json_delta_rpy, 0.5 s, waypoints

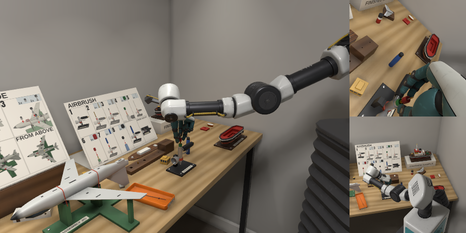R 574 -312 142, 0 0 -100, -54 -84 0, 17, tips 15 31 125, 24 63 125, 6 63 125, -9 41 59, -21 39 54. Base. Camera 641 625 538, -5 -95 -31, -100 5 0

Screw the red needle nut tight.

{"arm": {"position": {"x": -3.3, "y": 1.4, "z": -0.4}, "rotation": {"roll": 0.3, "pitch": 0.0, "yaw": 43.5}, "thumb": {"thumb_x": 0.1, "thumb_y": -0.6, "thumb_z": 0.0}, "index": {"index_x": 0.0, "index_y": 0.4, "index_z": 0.0}, "middle": {"middle_x": 0.8, "middle_y": -0.2, "middle_z": 0.0}, "ring": {"ring_x": 0.0, "ring_y": -0.8, "ring_z": 5.4}, "little": {"little_x": 0.1, "little_y": 0.2, "little_z": 4.5}}, "base": {"forward": -0.1, "left": 0.1, "turn_left": 0.0}}
